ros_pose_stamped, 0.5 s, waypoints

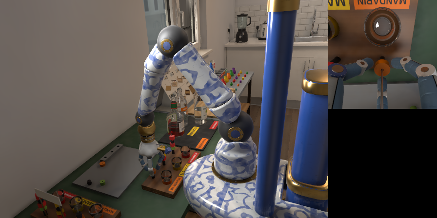R 403 22 69, 0 0 -100, 49 87 0, 37, tips 0 -26 147, 23 13 147, -23 13 147. Base. Camera -103 709 707, 48 -79 -39, -87 -48 -9
pose: {position: {x: 0.4029, y: 0.0216, z: 0.0692}, orientation: {x: 0.256, y: 0.967, z: -0.001, w: 0.002}}
gripper: {position: 0.0368}
thumb: {thumb_x: 0.0000, thumb_y: -0.0263, thumb_z: 0.1467}
index: {index_x: 0.0229, index_y: 0.0129, index_z: 0.1469}
middle: {middle_x: -0.0232, middle_y: 0.0130, middle_z: 0.1472}
base: {forward: 0.0000, left: 0.0000, turn_left: 0.000}

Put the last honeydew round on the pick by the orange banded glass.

pose: {position: {x: 0.4032, y: 0.0221, z: 0.1016}, orientation: {x: 0.256, y: 0.967, z: -0.001, w: 0.002}}
gripper: {position: 0.0372}
thumb: {thumb_x: 0.0000, thumb_y: -0.0264, thumb_z: 0.1466}
index: {index_x: 0.0231, index_y: 0.0127, index_z: 0.1469}
middle: {middle_x: -0.0225, middle_y: 0.0132, middle_z: 0.1473}
base: {forward: 0.0001, left: 0.0001, turn_left: 0.000}
